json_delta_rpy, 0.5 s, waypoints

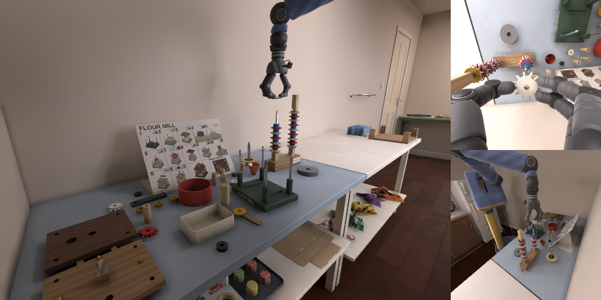R 155 -954 367, 0 1 -100, 96 29 0, 36, tips 0 -30 159, 15 28 160, -15 28 160. Base. Camera 608 9 376, -19 -95 -25, -98 20 -1

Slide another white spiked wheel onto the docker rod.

{"arm": {"position": {"x": -4.0, "y": 12.8, "z": -67.1}, "rotation": {"roll": -1.4, "pitch": -0.1, "yaw": 0.1}, "grip": 0.14, "thumb": {"thumb_x": 0.0, "thumb_y": 3.2, "thumb_z": -1.9}, "index": {"index_x": 0.0, "index_y": -2.6, "index_z": -0.9}, "middle": {"middle_x": 0.0, "middle_y": -1.6, "middle_z": -1.3}}}
